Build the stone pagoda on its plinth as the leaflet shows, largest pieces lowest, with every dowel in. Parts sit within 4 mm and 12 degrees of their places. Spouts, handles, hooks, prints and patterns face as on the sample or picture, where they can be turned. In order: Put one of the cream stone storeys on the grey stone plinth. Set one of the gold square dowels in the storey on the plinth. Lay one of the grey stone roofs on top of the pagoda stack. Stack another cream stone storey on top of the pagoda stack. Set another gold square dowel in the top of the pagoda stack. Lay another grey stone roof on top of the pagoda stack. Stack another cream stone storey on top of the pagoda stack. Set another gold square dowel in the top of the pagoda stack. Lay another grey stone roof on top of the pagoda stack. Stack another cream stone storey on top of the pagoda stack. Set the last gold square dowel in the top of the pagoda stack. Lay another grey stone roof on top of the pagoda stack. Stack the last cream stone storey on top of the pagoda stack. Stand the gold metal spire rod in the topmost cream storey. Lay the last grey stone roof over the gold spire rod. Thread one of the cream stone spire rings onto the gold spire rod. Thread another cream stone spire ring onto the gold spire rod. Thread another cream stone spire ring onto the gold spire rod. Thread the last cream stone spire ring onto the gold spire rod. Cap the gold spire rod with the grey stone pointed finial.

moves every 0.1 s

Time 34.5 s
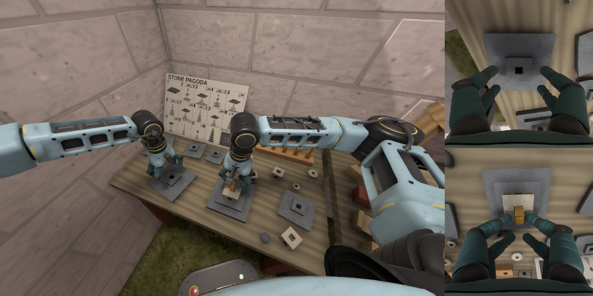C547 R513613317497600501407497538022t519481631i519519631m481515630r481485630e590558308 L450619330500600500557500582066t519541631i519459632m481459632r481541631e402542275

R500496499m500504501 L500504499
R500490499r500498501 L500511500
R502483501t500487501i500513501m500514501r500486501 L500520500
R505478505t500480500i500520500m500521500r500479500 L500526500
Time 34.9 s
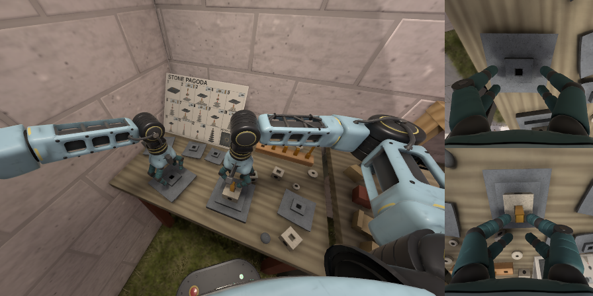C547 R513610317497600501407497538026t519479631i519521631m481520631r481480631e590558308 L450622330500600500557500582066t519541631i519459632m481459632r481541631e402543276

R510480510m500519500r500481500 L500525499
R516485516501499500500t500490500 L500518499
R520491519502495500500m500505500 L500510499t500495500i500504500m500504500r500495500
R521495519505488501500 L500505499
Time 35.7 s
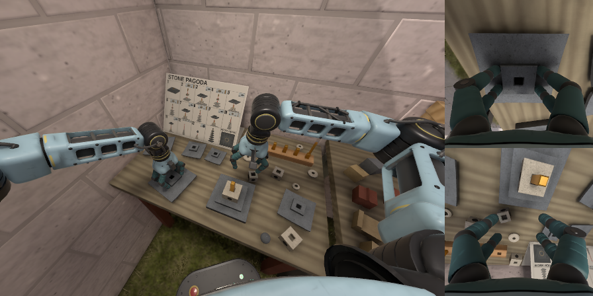C547 R524605329493599508401492514062t519461631i519539631m481539631r481461631e601556301 L450629330500600500557500582055t519535631i519464632m481464632r481535631e403547277

R531502532509476502500 Lt500500499i500505500m500505500r500500499
R531503534509476502500 Lt500501500i500500499
R529504537509476502500 Lt500491499i500513498m500513498r500487498
R527505539509476503500 Lt500481496i500525494m500525494r500473494
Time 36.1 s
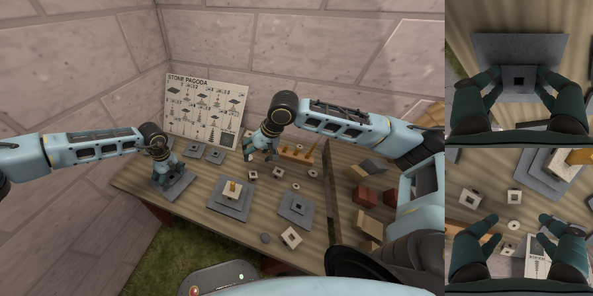C547 R534605340487598515402489486062t519461631i519539631m481539631r481461631e608556295 L450629330500600500557500582053t519534631i519465631m481465632r481535631e403547277

R523506541509476503500 L500497499t500474493i500535489m500535488r500463488
R519506542509476503500e504499496 L500492499i500535488m500535488
R514506543510476502500 L504482498t500477493
R510506544510476502500 L510470496
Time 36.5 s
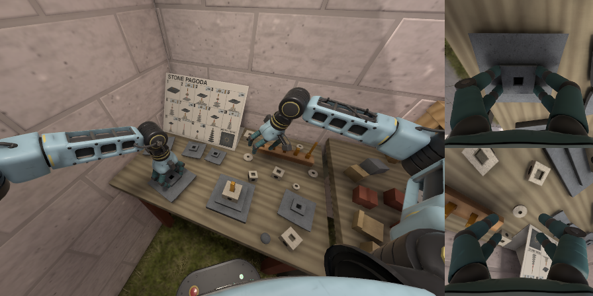C547 R540607352480596519408488463062t519461631i519539631m481539631r481461631e610556292 L450629330500600499557501582049t519532631i519466631m481466631r481532631e403546276

R506507545510476502500 L519462493501499499500
R502509547509476503500 L527457491500497499500
R498509547509476503500 L534456489500495500500
R495509545510477503500 L541454487500494500500
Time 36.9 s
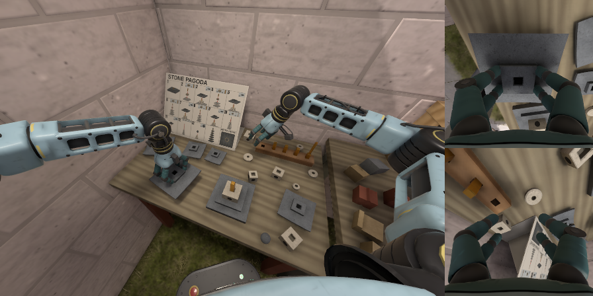C547 R542610369471593521424491436062t519461631i519539631m481539631r481461631e605558297 L458616328500600500555500583049t519532631i519466631m481466631r481532631e405541276

R495509541510477503500 L548454485500494500500
R495508535510477503500 L553454483500494500500
R495508530509478503500 L556458482500494500500e534478511
R495507526508480502500 L558463481500494500500e537480511
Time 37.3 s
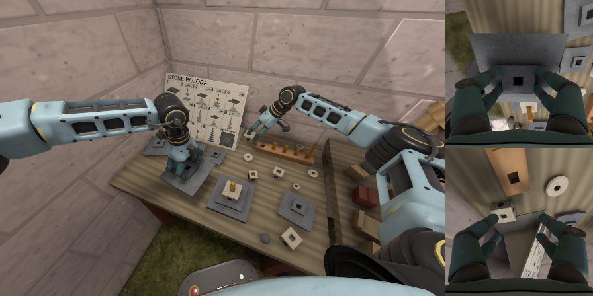C547 R541613382462590521443496418062t519461631i519539631m481539631r481461631e598561302 L474602323500600500549500587049t519532631i519466631m481466631r481532631e413534279

R494509526506485501500 L561471481500494499500e542484512
R493513529504491501500 L563478480500493499500e545489512
R493516526 L561486480500493499500e546493511
R495518517 L555492482500492499500e544496509
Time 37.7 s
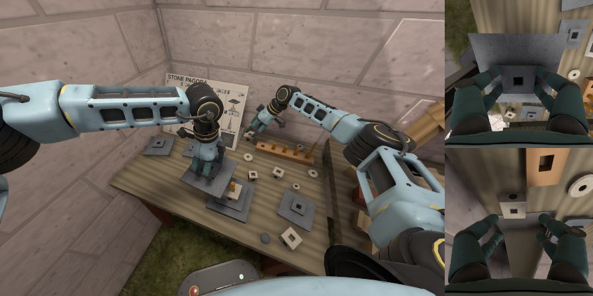C547 R539618391457588520455499411062t519461631i519539631m481539631r481461631e589564308 L494595317500600500542500591049t519532631i519466631m481466631r481532631e426529283

R496515508 L547498484500493499500e539499507
R498509501 L539503486e534503506
L529508489e526506505
L517512493e516507504
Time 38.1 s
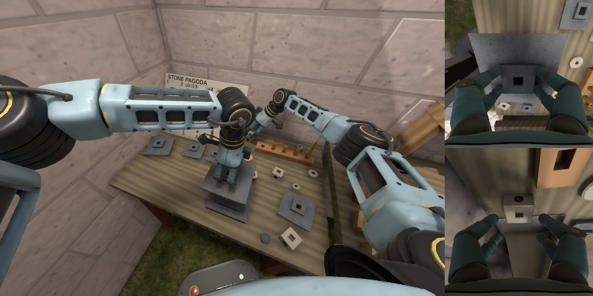C547 R538622394457588520455499410062t519461631i519539631m481539631r481461631e585565309 L507596313500600500537500593049t519532631i519466631m481466631r481532631e438529285

L507511496e508506503
Le504504502
hold
hold
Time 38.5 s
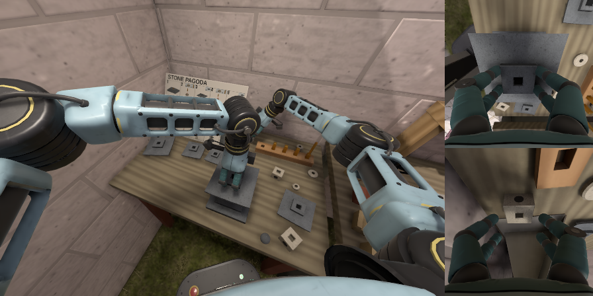C547 R538622394458588521455499411062t519461631i519539631m481539631r481461631e585565309 L510600312500600500537500593049t519532631i519466631m481466631r481532631e440531285

hold
L499497499
hold
R499498498
R498497498
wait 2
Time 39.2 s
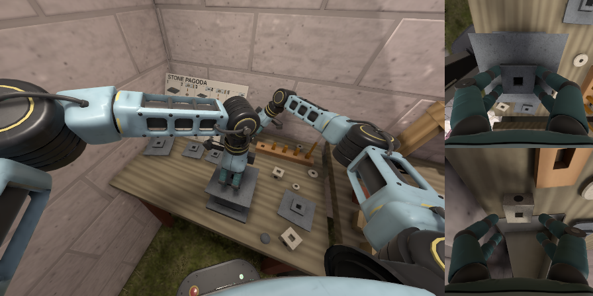C547 R538622394458588521455499411062t519461631i519539631m481539631r481461631e585565309 L510600312500600500537500593049t519532631i519466631m481466631r481532631e439531285

hold
L499499499
L498501500499500500500
L498504500
L499507500
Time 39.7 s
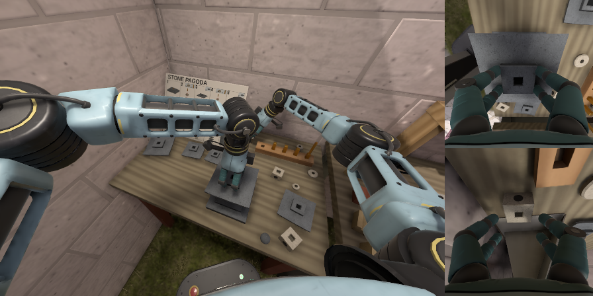C547 R538622394458588521455499411062t519461631i519539631m481539631r481461631e585565309 L510601313500600499537501593049t519532631i519466631m481466631r481532631e439531286

L500513499
L500519499
L500523499
L500524498
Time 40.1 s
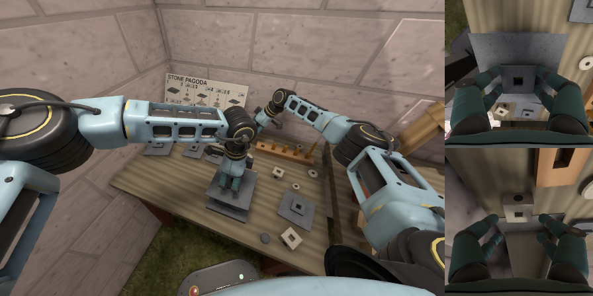C547 R538622394458588521455499411062t519461631i519539631m481539631r481461631e585565309 L510608313500600499537501593049t519532631i519466631m481466631r481532631e440534287

L500518499
L500512498
hold
hold
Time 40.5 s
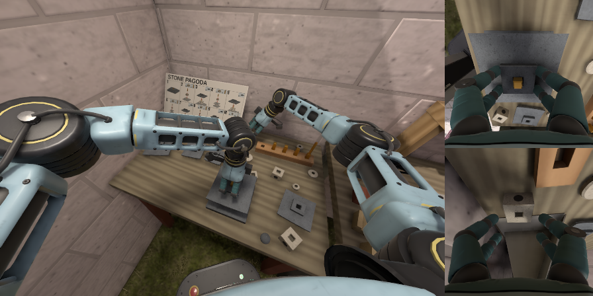C547 R538622394458588521455499411062t519461631i519539631m481539631r481461631e585565309 L510613313500600499537501593049t519532630i519466631m481466631r481532631e441537287

hold
L499498499
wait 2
L499500499t500489498i500519496m500519496r500482496
Lt500501500i500501500m500501500r500501500
Lt500502500i500498500m500498500r500502500
Lt500504500i500496500m500496500r500504500
Lt500506500i500494500m500494500r500506500
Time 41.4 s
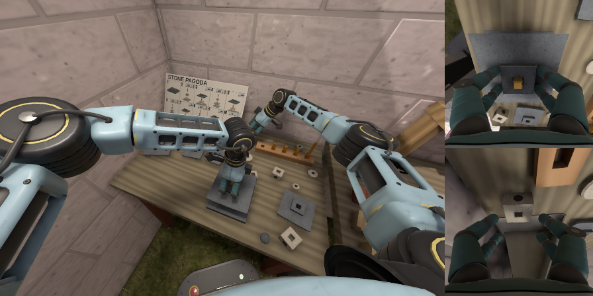C547 R538622394458588521455499411062t519461631i519539631m481539631r481461631e585565309 L510614313500600499537501593056t519535631i519463631m481463631r481535631e441537288

Lt500507500i500494500m500494500r500506500
Lt500504500i500497500m500497500r500504500
Li500499500
R500503498 L499497499i500501500m500501500
R500511499 L499492499
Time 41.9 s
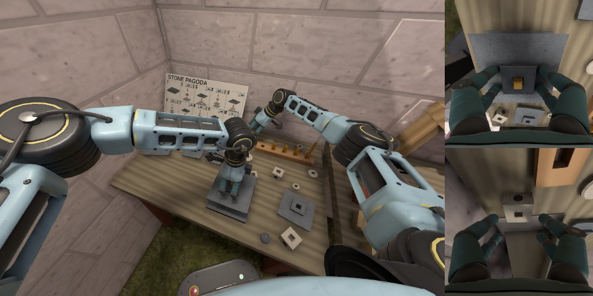C547 R538622394458588521455499411062t519461631i519539631m481539631r481461631e585565309 L510614313500600499537501593065t519540631i519459631m481459631r481540631e441537288

R499520499 L499484499
R499526499 L499475499
R499525498t500505500i500495500m500495500r500505500 L494468502
R499519498 L485464506
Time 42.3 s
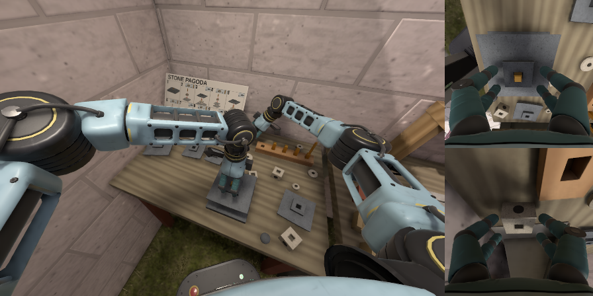C547 R538629394457588521455499411061t519461631i519538631m481538631r481462631e583569309 L510607313500600499537501593064t519540631i519459631m481460631r481540631e440534287

R500511498t500505500i500495500m500495500r500505500 L472467513
Rt500505500i500495500m500495500r500505500 L459476520
R499501499t500505500i500495500m500495500r500505500 L448486525
Rt500502500i500495500m500495500r500505500 L443495528
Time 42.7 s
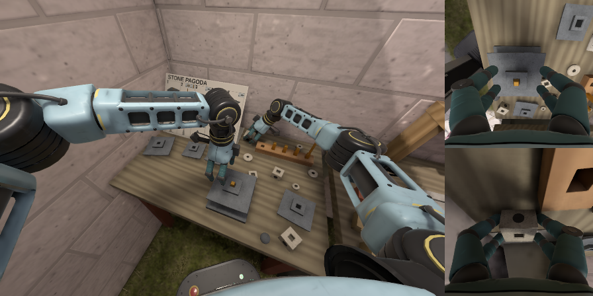C547 R538632394458588521455499411050t519467631i519533631m481533631r481467631e582570309 L499598319501600499537500593064t519540631i519460631m481460631r481540631e431531285

Rt500504499i500495499m500495499r500505499 L440500526
Rt500511498i500483497m500483497r500517497 L438502523
Rt500519495i500473492m500472492r500528492 L440502517
Rt500521494i500470490m500469490r500531490 L443502510
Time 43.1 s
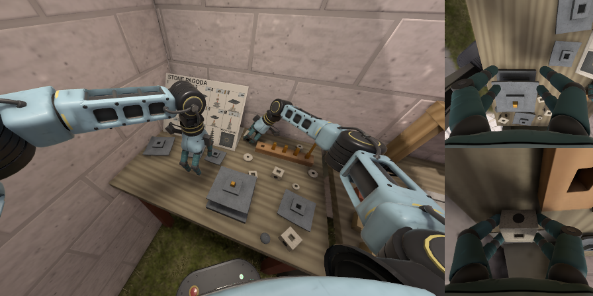C547 R538632394458588521455499411047t519469631i519531631m481531631r481469631e582570309 L480599327501600499537501593064t519540631i519460631m481460631r481540631e418533282

R499496499m500470490r500530490 L452502504e471500486
R499489499t500519495 L465502499
R499479494i500470490 L478501497
R499467485e522484494
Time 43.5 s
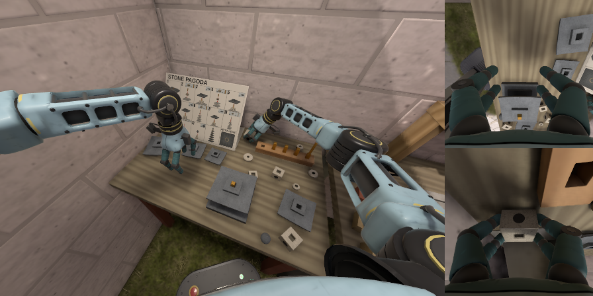C547 R538630393458588521455499411046t519469631i519531631m481531631r481469631e583569309 L467599328501600499537501593064t519540631i519460631m481460631r481540631e410532277

R499464477500501500500
R498468473500504500500
R497474471500509500500
R497479471500515500500
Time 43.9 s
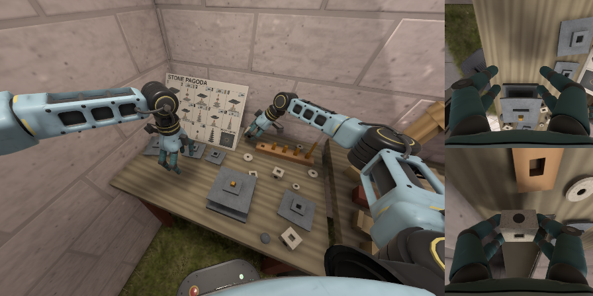C547 R538620386459588523452500412046t519469631i519531631m481531631r481469631e594564305 L466599328500600499537501593064t519540631i519460631m481460631r481540631e409532277

R496480468500520500500
R496480465500523500500 L499499499
R495479460500524501500
R494477454499524501500
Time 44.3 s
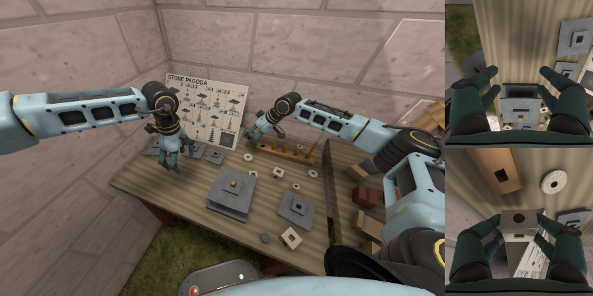C547 R537614376466588532432501426046t519469631i519531631m481531631r481469631e603561298 L466599328500600499537501593064t519540631i519460631m481460631r481540631e409532277

R493477450499525501500
R491476448499525500500
R489476448500525500500
R487477449500525500500
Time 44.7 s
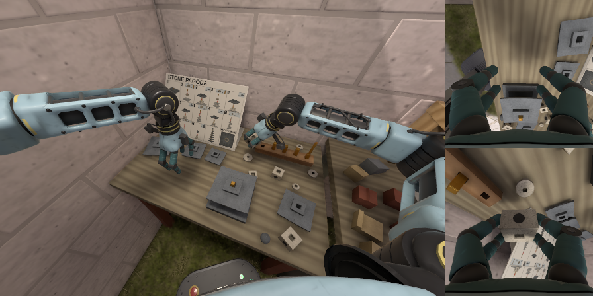C547 R534607361476588540415500448046t519469631i519531631m481531631r481469631e609558293 L466599328500600499537501593064t519540631i519460631m481460631r481540631e409532277

R485478450500525500500e499493502
R482479451499525500500e492492510
R480479451499525500500
R477480452499525500500
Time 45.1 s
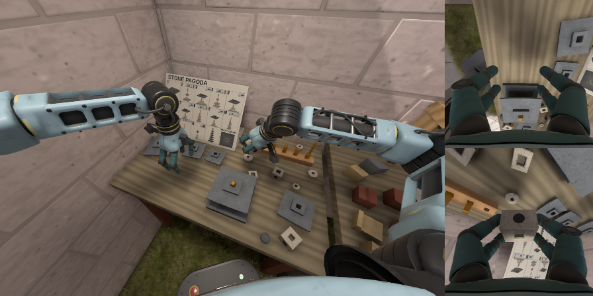C547 R530600345488588545404500474046t519469631i519531631m481531631r481469631e608555294 L466599328500600499537501593064t519540631i519460631m481460631r481540631e410533278

R476480453500525500500
R474482454500525500500
R474483457500525500500
R474487461500525500500e451487532 Le500501500
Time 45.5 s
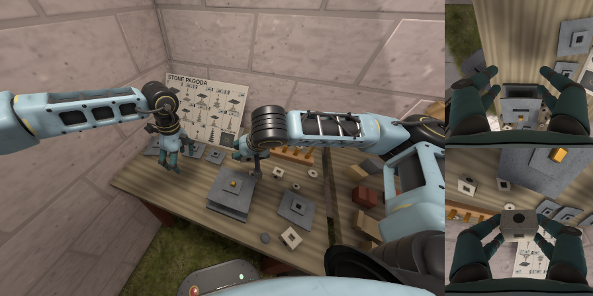C547 R522595330500588547400500501046t519469631i519531631m481531631r481469631e598554303 L466599328500600499537501593064t519540631i519460631m481460631r481540631e410533278

R477490466500525500500e451479527
R479493470500525500500e452474522
R482496473500522499500e457476517
R484500475500517500500e464479512
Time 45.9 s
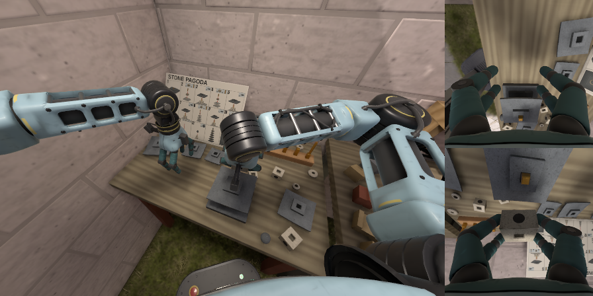C547 R516592320513588545404499528046t519469631i519531631m481531631r481469631e583547311 L466599328500600499537501593064t519540631i519460631m481460631r481540631e410532278

R485509476500510500500e467481507
R485520477e472482505
R488527481499502500500e477483503
R493526487e483488501
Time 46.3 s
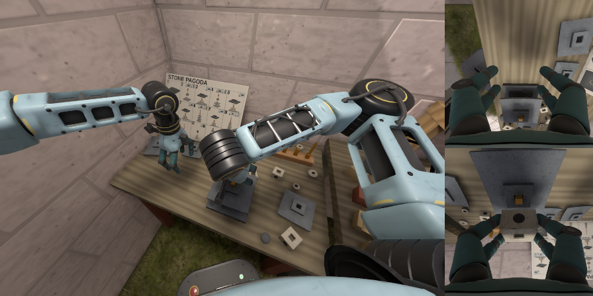C547 R511597313517588544407500537046t519469631i519531631m481531631r481469631e573541314 L466599328500600499537501593064t519540631i519460631m481460631r481540631e410532278

R497519493
R499511497
hold
hold
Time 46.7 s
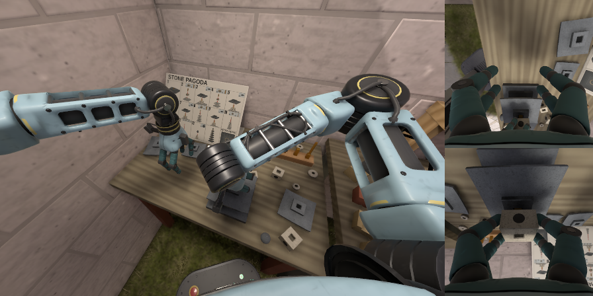C547 R510603312517588543407500537046t519469631i519531631m481531631r481469631e571540314 L466599328500600499537501593064t519540631i519460631m481460631r481540631e410532278

hold
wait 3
R501499500
hold
hold
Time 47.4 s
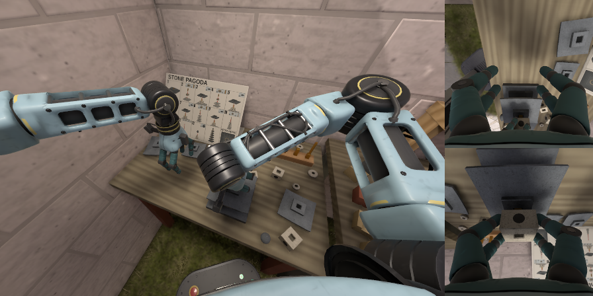C547 R510603312517589543407500537046t519469631i519531631m481531631r481469631e571540314 L466599328500600499537501593064t519540631i519460631m481460631r481540631e410532278

hold
hold
R500501498501500500500
R501504498502500500500
R501507498
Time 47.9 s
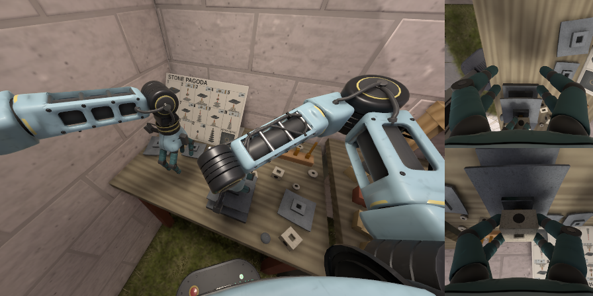C547 R510604312517588544407499537046t519469631i519531631m481531631r481469631e571540314 L466599328500600499537501593064t519540631i519460631m481460631r481540631e410532278

R501509498
R500510498
R500511499
R501508499
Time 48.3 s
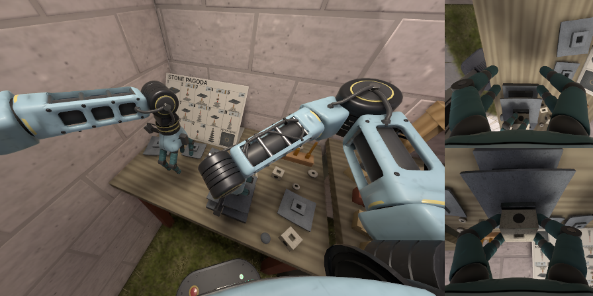C547 R510607312517588545407500537046t519469631i519531631m481531631r481469631e570542314 L466599328500600499537501593064t519540631i519460631m481460631r481540631e410532278

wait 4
R500500499t500509498i500484496m500484496r500515496
Rt500499500i500499500m500501500r500501500
Rt500498500i500502500m500502500r500498500
Rt500496500i500504500m500504500r500496500
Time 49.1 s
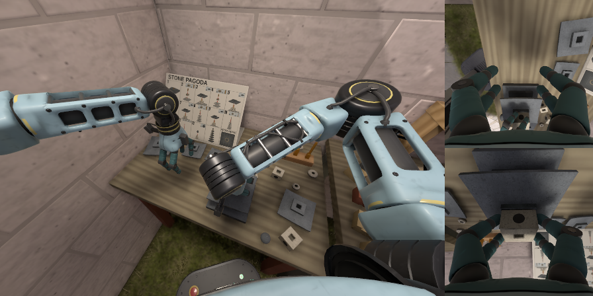C547 R511608312517588545407499537049t519467631i519533631m481533631r481467631e570542315 L466599328500600499537501593064t519540631i519460631m481460631r481540631e410532278

Rt500495500i500506500m500505500r500494500
Rt500495500m500505500r500494500
Ri500503500m500503500r500497500
hold
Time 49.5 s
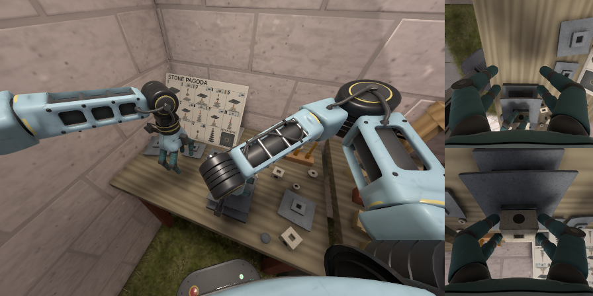C547 R511608312517588545407499537059t519463631i519538631m481537631r481462631e570542315 L466599328500600499537501593064t519540631i519460631m481460631r481540631e410532278

R500496499
R500490499
R500481499t500512500i500488500m500488500r500512500
R500472499
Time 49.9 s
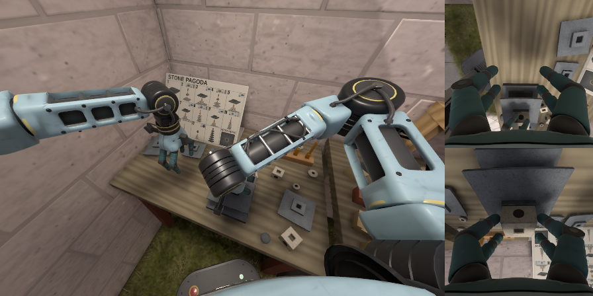C547 R511604312517588545407499537051t519467631i519534631m481533631r481467631e571541314 L466599328500600499537501593064t519540631i519460631m481460631r481540631e410532278

R503466505t500512500i500488500m500488500r500512500
R509463515t500501500i500499500m500492500r500508500
R516466525499500501500t500507499i500487497m500491498r500509498
R521475532496500502500t500514496i500475493m500482494r500518494
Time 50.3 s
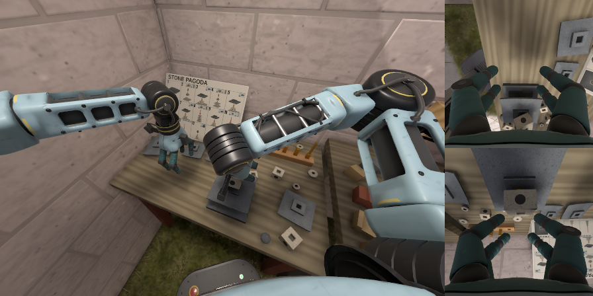C547 R514593317517588544407499537039t519473631i519528631m481522631r481478630e576537312 L466599328501600499537501593064t519540631i519460631m481460631r481540631e410532278

R526486540493500503500t500522493i500466488m500473488r500527489e543503484
R531495549489500504500t500520493i500473489m500476489r500524489e544509482
R535500556487500505500t500496503i500506504m500506504r500494504e541511481
R528502544t500492505i500516508m500514507r500486507
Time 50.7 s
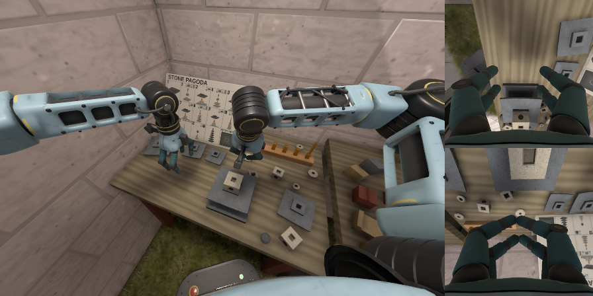C547 R523592333512594532407499537005t519486628i519507626m481509627r481491627e591539306 L466599328500600499537501593064t519540631i519460631m481460631r481540631e410532278

R517501525495500502500t500491505
Rr500492503
Rm500504501
hold
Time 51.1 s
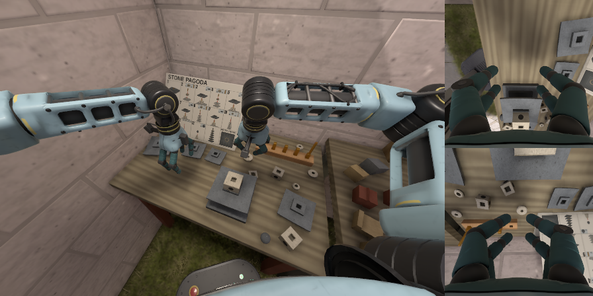C547 R526592337511595530407499537023t519480631i519519631m481519631r481481631e595540304 L466599328500600499537501593064t519540631i519460631m481460631r481540631e410532278

R500499499500500500500r500499500
R502500501
R506502505499500501500
R514505513497500501500
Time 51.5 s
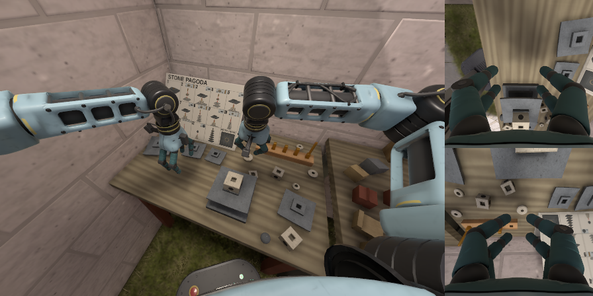C547 R527592338511595529407499537023t519480631i519519631m481520631r481480631e595540304 L466599328500600499537501593064t519540631i519460631m481460631r481540631e410532278

R524508523495500502500
R533511532492500503500
R541514539491500503500
R545516543490500504500
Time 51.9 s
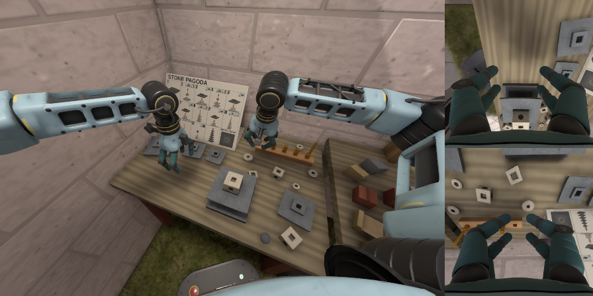C547 R537596348508598520407500537023t519480631i519519631m481520631r481480631e600544301 L466599328500600499537501593064t519540631i519460631m481460631r481540631e410532278

R547516545490500504500
R547516545489500504500
R545516544488500504500e494504505
R541516539489500504500
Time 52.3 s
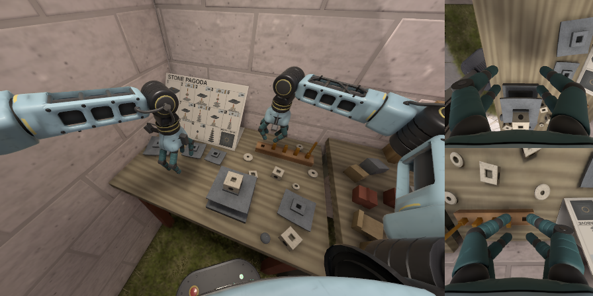C547 R552602362503600507407500537023t519480631i519519631m481520631r481480631e601547300 L466599328500600499537501593064t519540631i519460631m481460631r481540631e409532277

R535515534491500503500
R529515528495500502500
R526518525
R520519519500500500500
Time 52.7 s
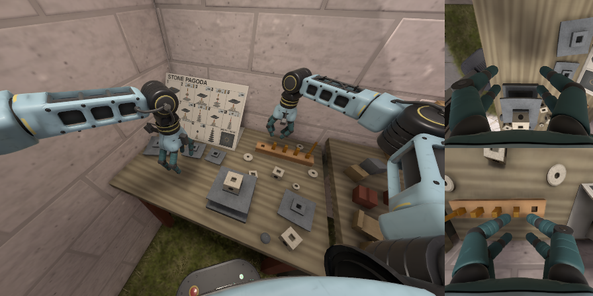C547 R562607372500600500407500537023t519480631i519519631m481520631r481480631e598549303 L466599328500600499537501593064t519540631i519460631m481460631r481540631e410532277

R512518512
R504513505
R500507501
hold
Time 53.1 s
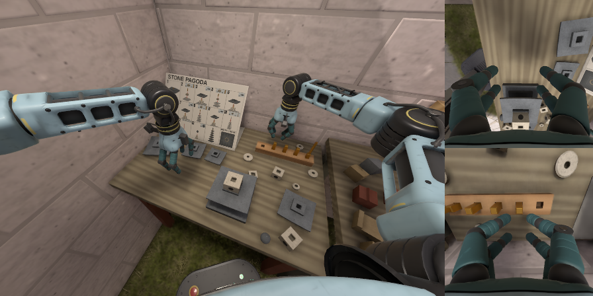C547 R565612374500600500407500537023t519480631i519519631m481520631r481480631e596551304 L466599328500600499537501593064t519540631i519460631m481460631r481540631e409532277

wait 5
R499498498
hold
hold
R499499499
hold
hold
R499507499
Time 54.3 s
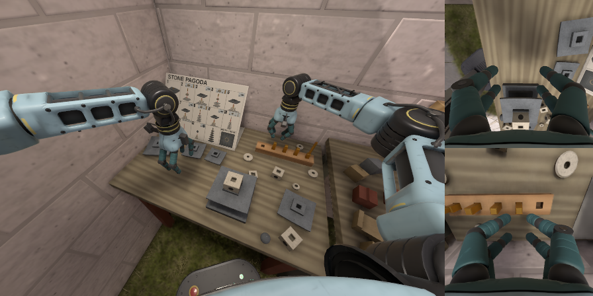C547 R564612374500600500407500537023t519480631i519519631m481520631r481480631e596551304 L466599328500600499537501593064t519540631i519460631m481460631r481540631e410532277

R499515499
R499524499
R499527499t500505500i500495500m500495500r500506500
R499523499i500491500
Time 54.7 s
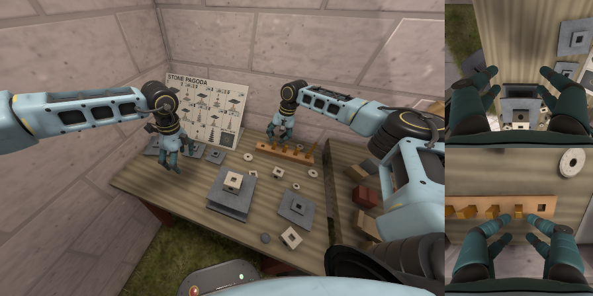C547 R564618374500600500407500537022t519481631i519519631m481519631r481481631e596553305 L466599328500600499537501593064t519540631i519460631m481460631r481540631e410532277

R499515499t500505500i500496500m500495500
R499508499t500505500i500496500m500495500r500506500
Rt500503500i500496500m500495500
R500500499t500506497i500490496m500490496r500510496
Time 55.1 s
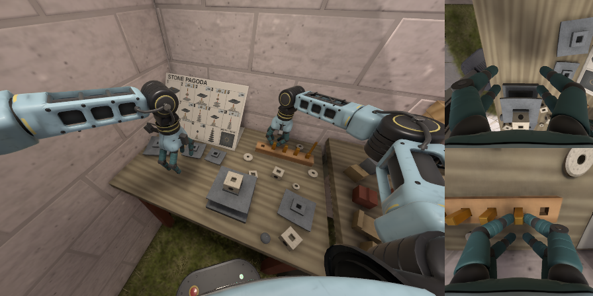C547 R564622374500600500407500537011t519486631i519514631m481513631r481488631e595555305 L466599328500600499537501593064t519540631i519460631m481460631r481540631e409532277

Rt500512494i500479490m500481490r500519490
Rt500515492i500475486m500479487r500521487
Rt500514493i500477488m500484491r500516491
Rt500515493i500476487m500484491r500516490
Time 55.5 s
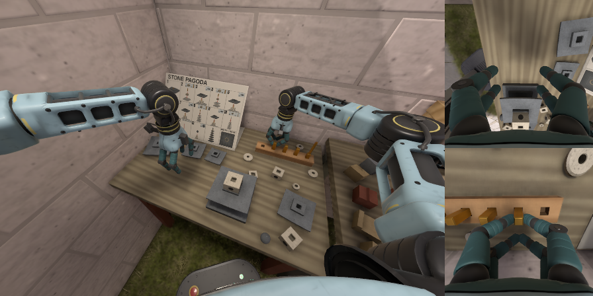C547 R564623374500600500407500537008t519488630i519512630m481506628r481495628e595555305 L466599328500600499537501593064t519540631i519460631m481460631r481540631e409532277

Rt500516493i500474486m500483490r500518490
Ri500474485m500482489r500518489
hold
R499496499 L498497498
R499491499 L495493498
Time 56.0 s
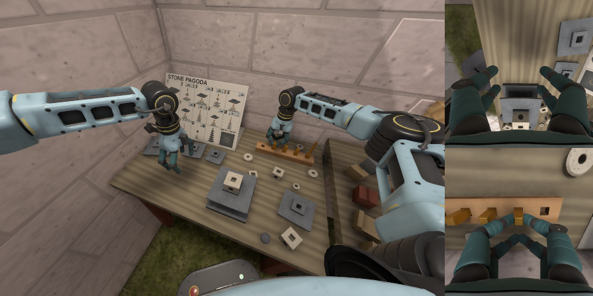C547 R564622374500600500407500537008t519488630i519512630m481506628r481495628e595555305 L466599328500600499537501593064t519540631i519460631m481460631r481540631e409532277

R499482498 L490484497
R498473497 L483474496
R496462494e502484498 L476463495
R493451489 L470454493
